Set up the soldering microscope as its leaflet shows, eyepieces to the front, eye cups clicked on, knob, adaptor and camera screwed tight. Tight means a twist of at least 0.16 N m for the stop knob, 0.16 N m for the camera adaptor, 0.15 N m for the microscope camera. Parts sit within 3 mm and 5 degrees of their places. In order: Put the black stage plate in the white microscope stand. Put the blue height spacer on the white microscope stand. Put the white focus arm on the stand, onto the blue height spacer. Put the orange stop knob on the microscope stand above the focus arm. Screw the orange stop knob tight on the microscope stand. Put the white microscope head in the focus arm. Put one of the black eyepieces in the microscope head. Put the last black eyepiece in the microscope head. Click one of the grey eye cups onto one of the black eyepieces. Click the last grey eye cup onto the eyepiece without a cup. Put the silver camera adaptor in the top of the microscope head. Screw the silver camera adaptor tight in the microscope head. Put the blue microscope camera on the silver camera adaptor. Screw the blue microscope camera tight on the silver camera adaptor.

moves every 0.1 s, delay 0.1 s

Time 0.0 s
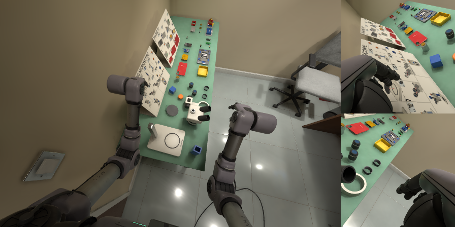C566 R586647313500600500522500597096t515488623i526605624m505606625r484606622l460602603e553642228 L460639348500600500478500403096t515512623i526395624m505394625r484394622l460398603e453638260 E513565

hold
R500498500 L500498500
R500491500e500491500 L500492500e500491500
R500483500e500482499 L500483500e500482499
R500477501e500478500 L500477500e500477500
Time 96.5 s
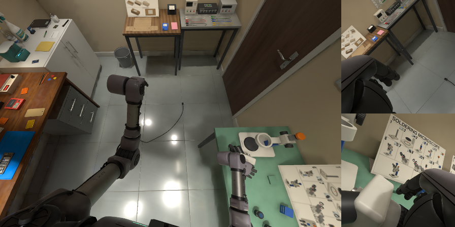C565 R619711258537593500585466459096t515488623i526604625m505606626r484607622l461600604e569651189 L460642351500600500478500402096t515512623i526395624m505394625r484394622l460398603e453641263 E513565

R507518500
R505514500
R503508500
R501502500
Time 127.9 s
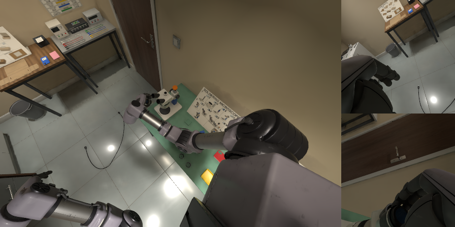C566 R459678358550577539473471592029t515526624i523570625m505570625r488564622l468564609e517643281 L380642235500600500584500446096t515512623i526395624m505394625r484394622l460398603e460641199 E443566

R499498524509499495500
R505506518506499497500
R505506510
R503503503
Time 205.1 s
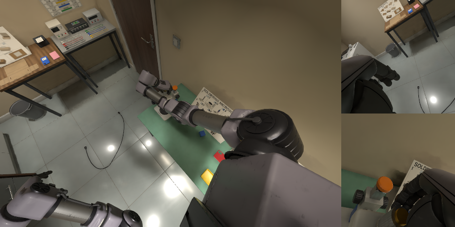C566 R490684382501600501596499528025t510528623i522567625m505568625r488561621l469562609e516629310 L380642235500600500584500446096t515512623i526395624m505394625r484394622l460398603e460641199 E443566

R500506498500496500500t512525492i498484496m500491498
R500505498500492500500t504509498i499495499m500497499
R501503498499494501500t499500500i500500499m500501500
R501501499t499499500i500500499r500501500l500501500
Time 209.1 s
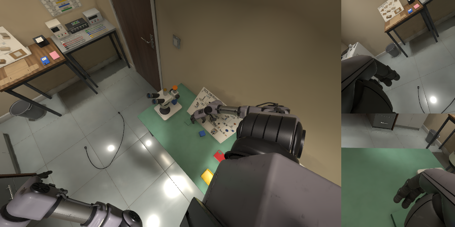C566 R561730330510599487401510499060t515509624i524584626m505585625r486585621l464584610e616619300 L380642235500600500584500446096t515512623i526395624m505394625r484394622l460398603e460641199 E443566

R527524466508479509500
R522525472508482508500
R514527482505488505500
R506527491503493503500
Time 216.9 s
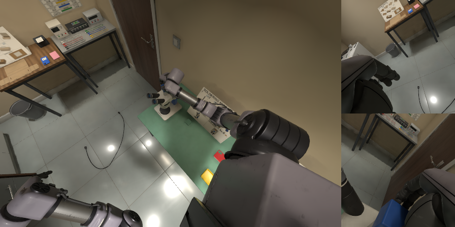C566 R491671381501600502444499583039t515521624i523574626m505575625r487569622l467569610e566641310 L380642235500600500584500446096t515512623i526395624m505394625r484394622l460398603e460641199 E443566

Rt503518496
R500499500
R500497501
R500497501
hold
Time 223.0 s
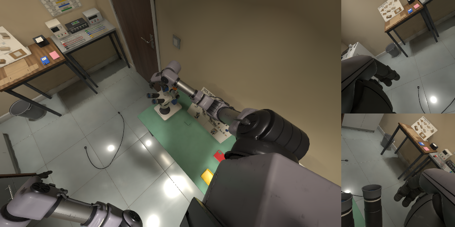C566 R474668378500600500405500532072t516502624i524588626m505589625r485589622l463588609e556635318 L380640235500600500584500446096t515512623i526395624m505394625r484394622l460398603e460639199 E443566

R489499526500495500500
R499499530501495500500t499504500
R512500526501495500500
R523500519500495500500t498500500
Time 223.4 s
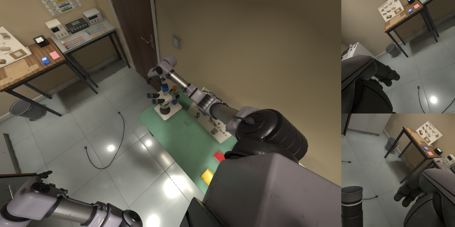C566 R474669389500600500403500525066t517508624i524588626m505589625r485589622l463588609e549631324 L380642235500600500584500446096t515512623i526395624m505394625r484394622l460398603e460641199 E443566

R529501508500495500500t497499500
R528501493500495500500t498497500
R523501490500495500500t499496500
R517501500500495500500t500496500
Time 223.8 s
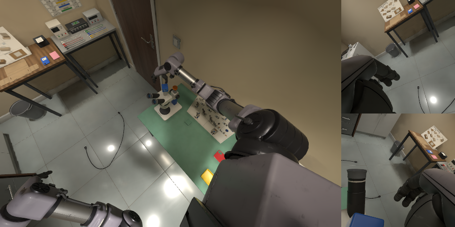C566 R485670389500600500401500517066t513507624i524588626m505589625r485589622l463588609e562628327 L380642235500600500584500446096t515512623i526395624m505394625r484394622l460398603e460641199 E443566

R513502496500495500500t501496500
R512505477500495500500t501499500
R510507469499496500500
R504503483
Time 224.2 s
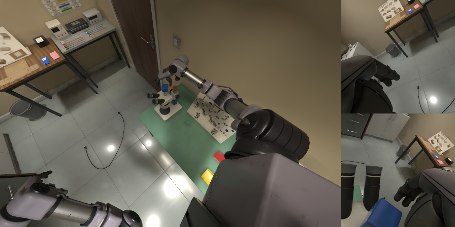C566 R491672382500600500400500510069t515505624i524588626m505589625r485589622l463588609e573628325 L380642235500600500584500446096t515512623i526395624m505394625r484394622l460398603e460641198 E443566

hold
hold
R500501500
hold
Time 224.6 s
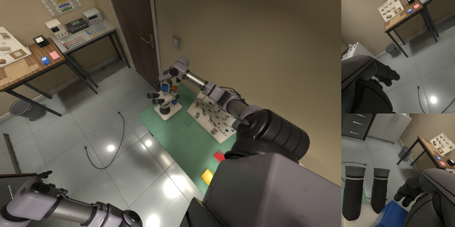C566 R490671381500600500400500510069t515505624i524588626m505589625r485589622l463588609e573628325 L380642235500600500584500446096t515512623i526395624m505394625r484394622l460398603e460641199 E443566

hold
R500500501
hold
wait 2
R500500500501502500500t500504500i500498500m500497500r500497500l501497500
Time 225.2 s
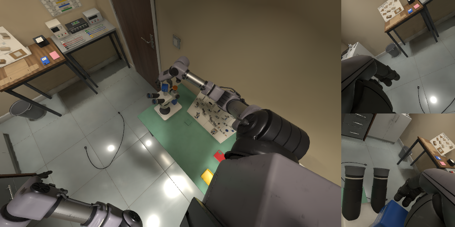C566 R490671381500600500400500510069t515505624i524588626m505589625r485589622l463588609e573628325 L380642235500600500584500446096t515512623i526395624m505394625r484394622l460398603e460641199 E443566

R500500500501504499500t500507500i499494500m500493500r501493500l501493500
R500500499501504499500t500510500i499491500m500490500r501490500l502491500
Rt500511500i499490500m500489500r501489500l502491500
Rt500511500i499490500m500489500r501489500l502491500
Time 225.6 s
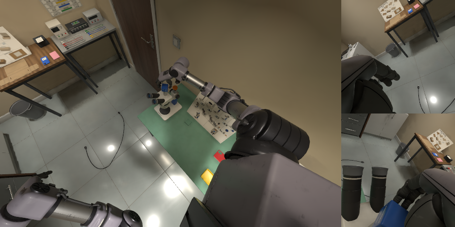C566 R490671381501600501401501514050t515514624i523580626m505579626r486579622l465578610e573628324 L380642235500600500584500446096t515512623i526395624m505394625r484394622l460398603e460641199 E443566

Rt500510500i499489500m500495500r500495500l501495500
Rt500499500i499494500r500495500l501497500
Rt501503499i500497499m500498499r500495500l501495500
Rt502517496i499491497m500494498
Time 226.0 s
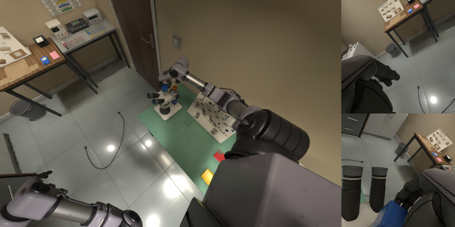C566 R490671381501600501401501514042t515517624i523573626m505574626r487571622l467572610e573628324 L380642235500600500584500446096t515512623i526395624m505394625r484394622l460398603e460641199 E443566

R501501500500509500500t503531492i499485496m500491498
R501501500500519500500t503535489i499482495m500490497
R501502500500523500500t503535489i498480495m500488497
R501503500500523500500m500487496r500498500l500498500
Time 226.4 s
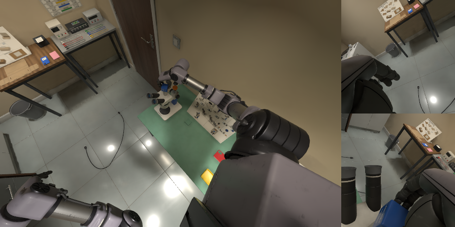C566 R490670382501600501407501536038t514521624i523573625m505574625r487568622l467568610e574629322 L380641235500600500584500446096t515512623i526395624m505394625r484394622l460398603e460639199 E443566

R501503500500526500500
R501504499501530500500t505533489r500498500
R501505499501526500500
R501505499500517500500t505532490
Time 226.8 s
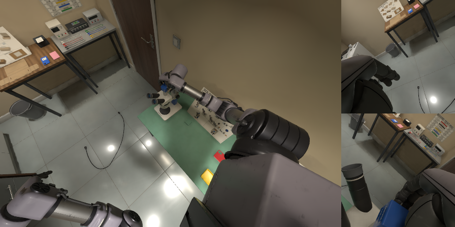C566 R491672381500600501427499569038t513521624i523573625m505574625r487567622l468567610e571637314 L380642235500600500584500446096t515512623i526395624m505394625r484394622l460398603e460641199 E443566

R501505499500512499500
R502506499500511499500t506531491i499482496m500487497
R502506499500511500500t506530491
R502506499499511500500
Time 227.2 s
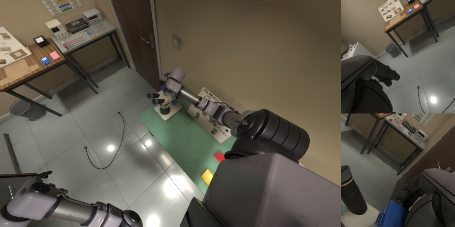C566 R491672381500600502440499580038t513521624i523573625m505575626r487567622l468567610e568640310 L380642235500600500584500446096t515512623i526395624m505394625r484394622l460398603e460641199 E443566

R501506499499507499500t507529492m500487497
Rt507528492i499483496m500488497
R502506499500501499500
Rt507527492i499484496
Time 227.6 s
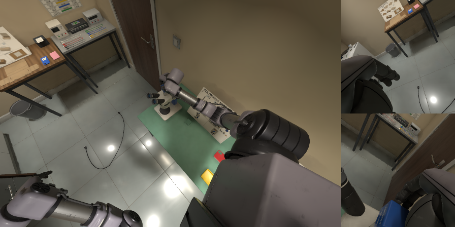C566 R490672381500600501445499583038t513520624i523573625m505574626r487567622l468567610e566641309 L380642235500600500584500446096t515512623i526395624m505394625r484394622l460398603e460641199 E443566

R500500499500500500500
Rt508527493
R500501500
hold
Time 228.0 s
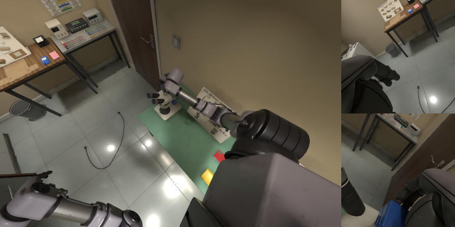C566 R490670381500600501444499583038t514520624i523573625m505574626r488566622l468567610e565639310 L380640235500600500584500446096t515512623i526395624m505394625r484394622l460398603e460639199 E443566

R500500500500500500500
hold
hold
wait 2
R500503499500498500500t504516497i499491498m500494498
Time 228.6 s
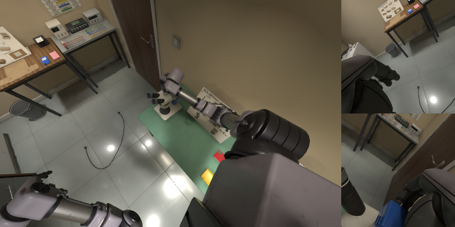C566 R491671381501600501444499583038t514520624i523573626m505574626r488566622l468567610e566641310 L380642235500600500584500446096t515512623i526395624m505394625r484394622l460398603e460641199 E443566

R501506499499495500500t500501500i500499500m500499500
R501504500499496500500t500499500i500501500m500501500r500501500l500501500
R500501500r500502500
R499499500t499500500i500501500m500501500r500502500l500502500
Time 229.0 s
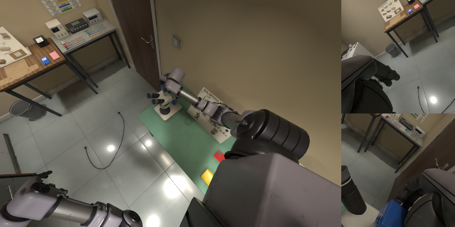C566 R491672381501600501440500580042t515518624i523575626m505575626r488566622l468567610e567640311 L380642235500600500584500446096t515512623i526395624m505394625r484394622l460398603e460641198 E443566

R499498500t500499500m500501500r500502500l500502500
Rt500496500i500504500m500505500r499506500l499505500
Rt500492500i501507500m500507500r499508500l498510500
Ri501508500m500508500r499516500l497514500
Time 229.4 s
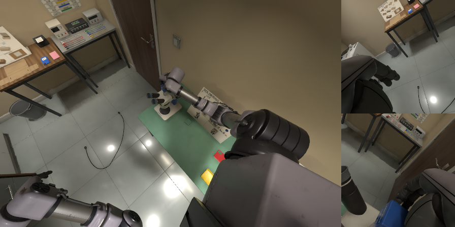C566 R491672381501600501440500580047t514515624i523577626m505578626r487570622l467571610e567640311 L380642235500600500584500446096t515512623i526395624m505394625r484394622l460398603e460641199 E443566

R500498500t501496500i500505500m500504500r499515500
R500488500r499508500
R501478500r500501500
R505476496
